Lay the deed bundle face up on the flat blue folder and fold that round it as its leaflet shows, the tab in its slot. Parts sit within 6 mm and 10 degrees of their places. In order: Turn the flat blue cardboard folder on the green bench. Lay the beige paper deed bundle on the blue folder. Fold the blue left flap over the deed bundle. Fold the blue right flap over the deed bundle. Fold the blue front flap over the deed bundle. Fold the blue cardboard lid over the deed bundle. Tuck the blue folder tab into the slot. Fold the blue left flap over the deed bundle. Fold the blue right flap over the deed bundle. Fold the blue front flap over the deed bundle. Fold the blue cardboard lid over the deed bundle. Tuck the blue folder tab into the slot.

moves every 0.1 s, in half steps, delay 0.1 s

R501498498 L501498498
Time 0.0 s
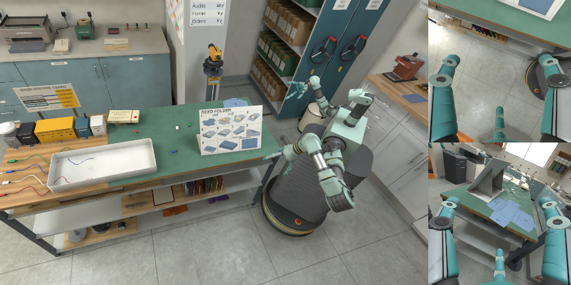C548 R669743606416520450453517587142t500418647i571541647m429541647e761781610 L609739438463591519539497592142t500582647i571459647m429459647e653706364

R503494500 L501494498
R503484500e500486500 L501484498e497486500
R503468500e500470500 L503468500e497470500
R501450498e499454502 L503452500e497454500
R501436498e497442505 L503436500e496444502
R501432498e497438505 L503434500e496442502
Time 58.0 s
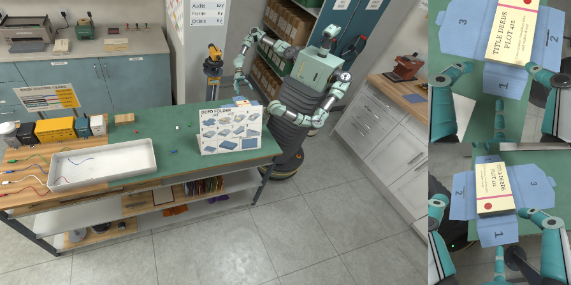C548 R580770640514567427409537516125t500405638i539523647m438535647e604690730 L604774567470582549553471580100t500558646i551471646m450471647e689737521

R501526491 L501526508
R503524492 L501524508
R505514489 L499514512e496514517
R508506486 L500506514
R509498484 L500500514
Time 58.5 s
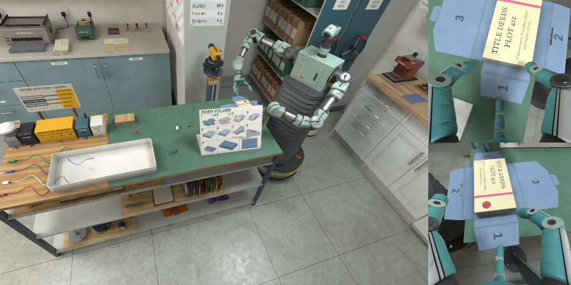C548 R580774639514567427408537516125t500405638i539523647m438536646e603693728 L604779569470582549552471580100t500558646i551471646m449471647e689740523

R509498484m502499501 L498498513
R506496487m505497502 L499498512m502502500
R505494489m508494503 L499496509
R506490492m511491504 L500494507
R506486492m515489504 L500488507m505505501
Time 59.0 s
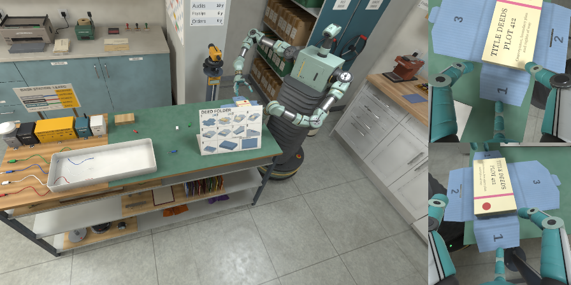C548 R580774638514568428408536516128t500405638i539523647m435538645e602693728 L603778570470583548552472581103t500558646i551471646m446468646e688740524

R508478489m518487504 L500480510m506506501
R509468487m520485503 L501468513m508507501
R510462483m520486503 L500462517m511509501
R512460479m520486503 L499460519m513511502
R513460475m519486502 L495462524m515512502
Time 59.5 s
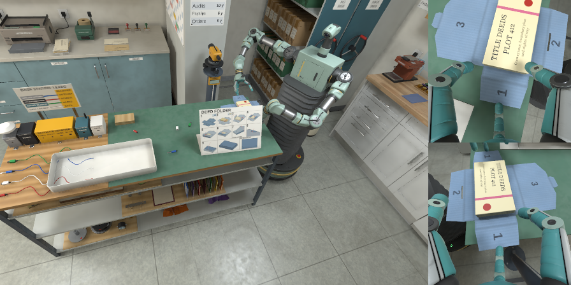C548 R580770637514568428408536516124t500405638i539523647m439535647e603690729 L603774571470583548552472581106t500558646i551471646m442465645e687737523

R515464472m517488502 L494464525m516514502
R515468469m512491501 L495470528m517514501
R510474475m497502500 L494474525m517514501
R501480498m481513497 L502482504m511510500
R493488524498502499500m480515496e509498509 L511488478m505505500
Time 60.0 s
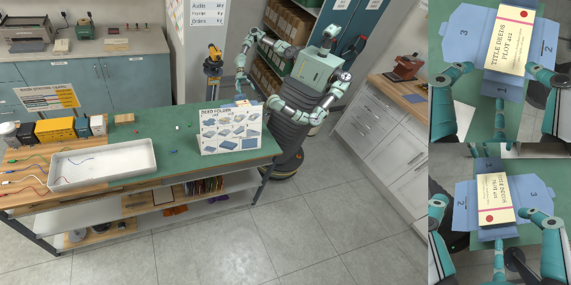C548 R582764632515567428408537516114t500405638i539523647m452526649e603690729 L602769574470583548552472581094t500558646i551471646m457477647e684735524

R481506541503510492500m481516494 L520506458m501501500
R471524541509522484500m481515492 L522520452m498498500
R468544529512530479500m494504498 L519540459m493494500e525524496
R470554518513534478500m504496502 L512550472m491492500
R480546508510526483500m510491505 L508542486m492493500
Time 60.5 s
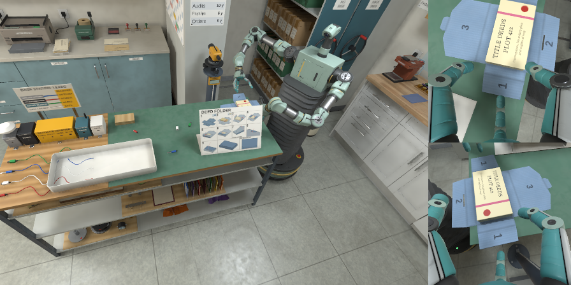C548 R577768639512569429414543527134t500405638i539523647m428544642e604690729 L604772568470582549552471580094t500558646i551471646m456477647e689737521

Rm509493504
Rm505496502
R502500501m503498501
hold
L503498500
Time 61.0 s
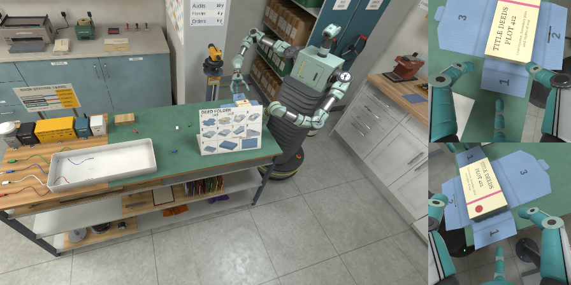C548 R575773640510571430420547536125t500405638i539523647m438536647e603692729 L605776567470582549552471580100t500558646i551471646m450472647e690739521

L500500503
R504494488502504497500 L497504515
R505490476503506495500 L493510527
R509490467503506495500 L498510538
R507492466502506494500 L506504541499500502500
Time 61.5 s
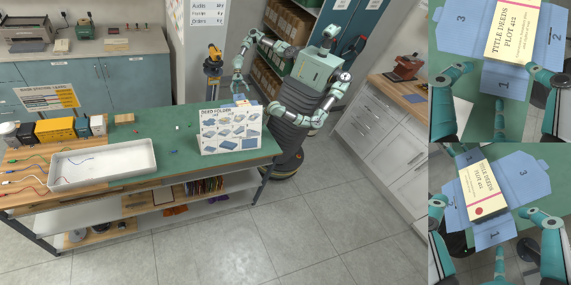C548 R575772637510571431421548538125t500405638i539523647m438536647e602693728 L604778570470582549552471580100t500558646i551471646m450471647e689740523

R491494474504518488500 L522488542497504508500
R474492482506530477500 L532470542497508515500
R469478478509544467500 L527452546496512519500
R475464470509550460500 L515442552497512522500
R486462461507550456500 L503444558497514522500
